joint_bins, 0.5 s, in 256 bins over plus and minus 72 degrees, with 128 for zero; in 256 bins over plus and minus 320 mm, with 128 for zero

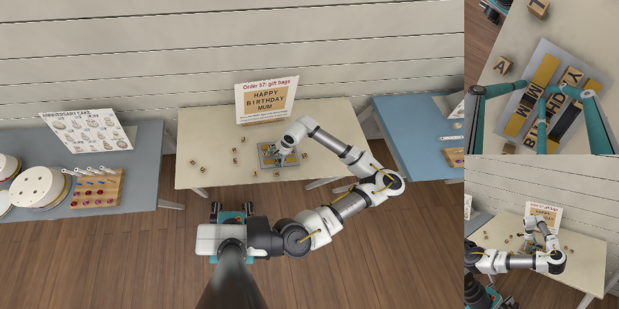R joints 104 67 -99 116 -86 88 -137, 435 -255 31, -1 2 -100, 100 9 -1, 32, tips 0 -38 200, 13 8 200, -13 8 200. Torso joints 284. Base. Camera 112 -9 923, 36 1 -93, 1 -100 -1

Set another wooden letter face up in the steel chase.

130 120 132 128 132 132 131 48 128 128 128 128 128 128 128 128 128 128 128 128 128
